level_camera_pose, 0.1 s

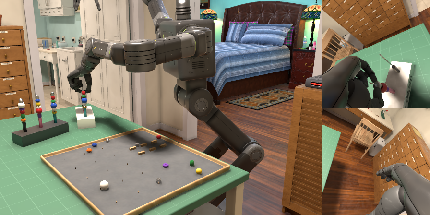R -382 -55 1679, 0 100 0, -97 0 -26, 96, tips 15 -12 123, 21 106 124, 4 106 125, -13 107 122, -28 104 102. L -335 303 1258, 0 100 0, 88 0 -47, 4, tips 17 -33 107, 18 -59 108, 6 -45 62, -10 -43 56, -22 -41 51. Base. Camera 423, 0 28 96, 100 1 0
R405486670500600500403500474096t500500500i500500500m500500500r500500500l500500500 L416576564500600500588500453004t500500500i500500500m500500500r500500500l500500500 B500500500

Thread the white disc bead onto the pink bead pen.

R404486670500600500403500474096 L416578565500600500588500453000t500496498i501506497
